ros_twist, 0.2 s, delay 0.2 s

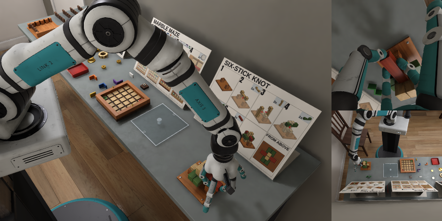R 569 -286 77, 2 -9 -100, -25 96 -9, 31, tips 0 -14 145, 96 -31 142, 17 22 146, -18 23 146, -89 -29 145. Base. Camera 210 -630 862, 31 66 -69, 91 -42 0

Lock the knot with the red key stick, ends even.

twist: {linear: {x: -0.005, y: 0.018, z: 0.001}, angular: {x: 0.00, y: 0.00, z: 0.00}}
gripper: {position: 0.015}
thumb: {thumb_x: 0.000, thumb_y: 0.000, thumb_z: 0.000}
index: {index_x: 0.000, index_y: 0.000, index_z: 0.000}
middle: {middle_x: 0.000, middle_y: 0.000, middle_z: 0.000}
ring: {ring_x: 0.000, ring_y: 0.000, ring_z: 0.000}
little: {little_x: 0.000, little_y: 0.000, little_z: 0.000}
cmd_vel: {linear: {x: 0.000, y: 0.000}, angular: {z: 0.00}}
